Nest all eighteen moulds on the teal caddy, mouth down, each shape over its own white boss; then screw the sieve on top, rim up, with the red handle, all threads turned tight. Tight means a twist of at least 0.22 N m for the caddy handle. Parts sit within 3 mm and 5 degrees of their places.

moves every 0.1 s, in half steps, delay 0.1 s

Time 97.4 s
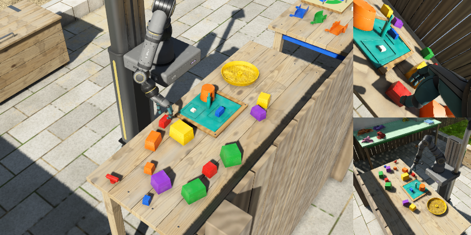C544 R479818586500600500584500446038t513514604i518564606m503565605e481703624

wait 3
R502506501
R502514501
R500528500
R500536500t500504500i500497500m501497500
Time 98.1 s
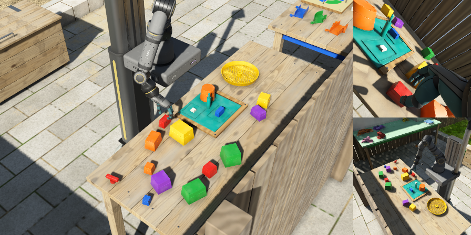C544 R480820586500600500584500446038t513514604i518564606m503565605e482703623

R500540500t500509500i500491500m501491500
R500538500t500504500i500495500m500496500
R500528500t500506499i500496499m500498499
Rt501510498i500494498m500498499
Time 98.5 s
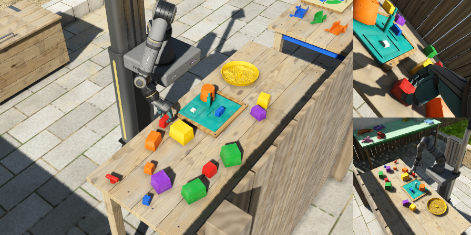C544 R480826586500600500584500446028t513519604i518559606m504560605e482707618

Rt501513497i499492498m500496499
hold
hold
R503474499
R503442499
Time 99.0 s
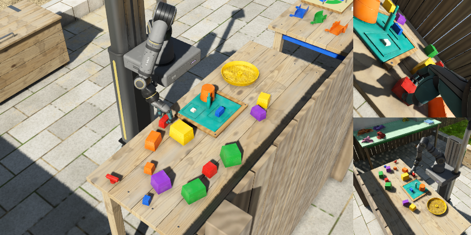C544 R479826586500600500584500446025t513521604i517558605m503559605e482709617

R504406499
R511386499
R542398492
R576424484502502501500
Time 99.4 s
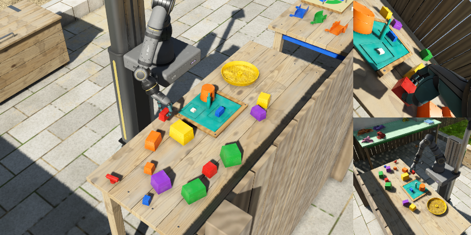C544 R481813586500600500584500446025t513521604i517559605m503559605e481700627

R608458477
R627484474500504500500
R636500479500504500500
R640508489501506498500
